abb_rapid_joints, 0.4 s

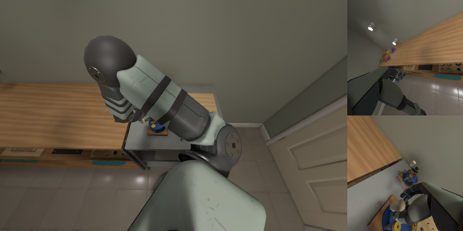R joints 130 -9 7 118 32 4 65, 469 -256 157, -1 1 -100, 57 -82 -2, 34, tips 13 16 105, 20 62 105, 6 62 105, -8 34 55. L joints 151 49 52 106 68 -10 -37, 511 278 422, 0 0 -100, -100 0 0, 81, tips 13 10 103, 18 -89 104, 3 -89 105, -11 -90 102. Torso joints 811. Base. Head -54 55. Camera 97 -57 734, 33 -46 -82, -81 -59 0
T_ROB_R: MoveAbsJ [129.7,-9.4,6.6,117.9,32.1,3.9,65.0], vmax, fine, tool0;
T_ROB_R: g_MoveTo 33.7;
T_ROB_R: Set_thumb [12.6,15.8,104.9];
T_ROB_R: Set_index [20.1,62.2,105.3];
T_ROB_R: Set_middle [5.9,62.0,105.3];
T_ROB_R: Set_ring [-8.2,33.8,55.2];
T_ROB_L: MoveAbsJ [151.0,49.2,52.3,105.8,67.6,-9.7,-36.7], vmax, fine, tool0;
T_ROB_L: g_MoveTo 80.6;
T_ROB_L: Set_thumb [12.6,10.3,103.3];
T_ROB_L: Set_index [17.7,-89.0,104.3];
T_ROB_L: Set_middle [3.4,-89.5,105.3];
T_ROB_L: Set_ring [-10.6,-90.1,102.1];
Set_torso [811.4];
Set_base [0.0,0.0,0.0];
Set_head [-54.1,55.1];

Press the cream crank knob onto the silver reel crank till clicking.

T_ROB_R: MoveAbsJ [131.8,-8.1,5.1,117.4,31.5,2.8,62.0], vmax, fine, tool0;
T_ROB_R: g_MoveTo 33.8;
T_ROB_R: Set_thumb [13.0,15.5,104.9];
T_ROB_R: Set_middle [5.8,62.6,105.3];
T_ROB_R: Set_ring [-8.2,33.9,55.2];
T_ROB_L: MoveAbsJ [150.9,49.2,52.3,105.7,67.5,-9.8,-36.7], vmax, fine, tool0;
Set_base [0.1,0.0,0.0];
